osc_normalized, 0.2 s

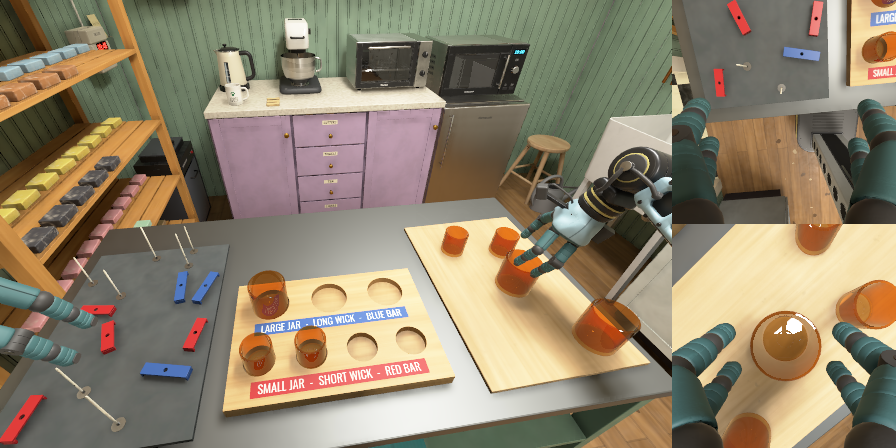R 576 -419 116, 21 31 -93, 82 -57 0, 76, tips 18 -46 131, 19 46 131, -19 46 131, -19 -46 131. L 322 320 266, 21 0 -98, 0 -100 0, 112, tips 19 66 131, 19 -66 131, -19 -66 131, -19 66 131. Base. Camera 139 -4 548, 78 -3 -62, -4 -100 0

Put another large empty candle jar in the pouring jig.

[0.000, 0.000, -0.111, 0.000, 0.000, 0.000, -0.36, 0.000, 0.000, 0.000, 0.000, 0.000, 0.000, 0.000, 0.000, 0.000, 0.000, 0.000, 0.000, 0.000, 0.000, 0.000, 0.000, 0.000, 0.000, -1.00, 0.000, 0.000, 0.000, 0.000, 0.000, 0.000, 0.000, 0.000, 0.000, 0.000, 0.000, 0.000, 0.000, 0.000, 0.000]
